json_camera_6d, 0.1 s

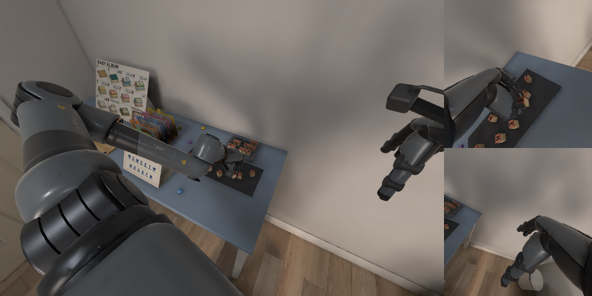R 294 36 297, 0 70 72, 65 -54 53, 96, tips 17 -13 122, 29 106 123, 6 107 125, -18 107 121. L 45 93 673, 0 71 71, -72 49 -49, 3, tips 16 -32 123, 25 -58 124, 6 -45 63, -14 -42 57. Camera 620, 0 -70 -72
{"right": {"position": [0.294, 0.036, 0.297], "rotation": [-0.759, -0.466, 0.454, 0.651, -0.543, 0.531], "gripper": 0.096, "thumb": [0.017, -0.013, 0.122], "index": [0.029, 0.106, 0.123], "middle": [0.006, 0.107, 0.125], "ring": [-0.018, 0.107, 0.121]}, "left": {"position": [0.045, 0.093, 0.673], "rotation": [0.698, 0.509, -0.504, -0.716, 0.492, -0.495], "gripper": 0.003, "thumb": [0.016, -0.032, 0.123], "index": [0.025, -0.058, 0.124], "middle": [0.006, -0.045, 0.063], "ring": [-0.014, -0.042, 0.057]}}

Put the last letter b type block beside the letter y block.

{"right": {"position": [0.294, 0.036, 0.297], "rotation": [-0.759, -0.466, 0.455, 0.651, -0.543, 0.530], "gripper": 0.096, "thumb": [0.017, -0.013, 0.122], "index": [0.029, 0.106, 0.124], "middle": [0.006, 0.107, 0.125], "ring": [-0.018, 0.107, 0.121]}, "left": {"position": [0.047, 0.095, 0.673], "rotation": [0.889, 0.328, -0.319, -0.458, 0.633, -0.624], "gripper": 0.000, "thumb": [0.019, -0.044, 0.120], "index": [0.024, -0.047, 0.120], "middle": [0.006, -0.045, 0.064], "ring": [-0.013, -0.042, 0.057]}}
